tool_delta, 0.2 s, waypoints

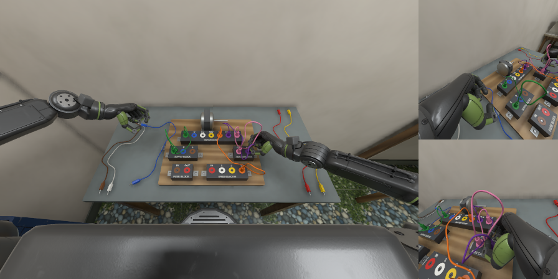R 161 506 300, -75 67 -3, -3 1 100, 0, tips 18 35 106, 20 49 107, 6 44 73, -10 40 65, -21 39 59. L -250 430 348, 53 81 -25, -42 0 -91, 12, tips 17 -28 107, 17 -66 108, 6 -44 74, -10 -40 66, -22 -39 60. Base. Head 0 56. Camera 585, 0 83 56, 100 0 0

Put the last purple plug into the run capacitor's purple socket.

R495501504500501500501t501514493i503487490m500500495r500500495l501501496 L499500500499500500501t500500500i500500500m500500500r500500499l501500499 E500499
